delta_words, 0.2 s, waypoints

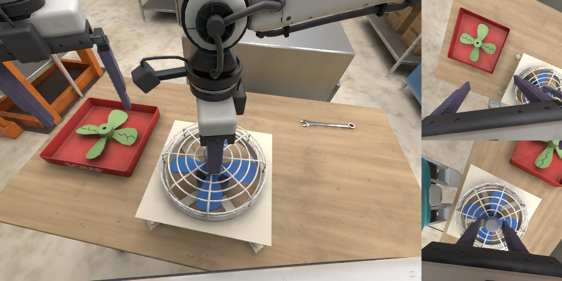R 4 332 217, 0 100 0, -9 0 100, 61. L -230 255 262, 0 100 0, 95 0 33, 128. Base. Head -4 53. Camera 491, 0 80 60, 100 0 0

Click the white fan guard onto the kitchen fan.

R right 8 up 60 away 1 cw 1 L right 0 tipaway 0 B500500500 E504499
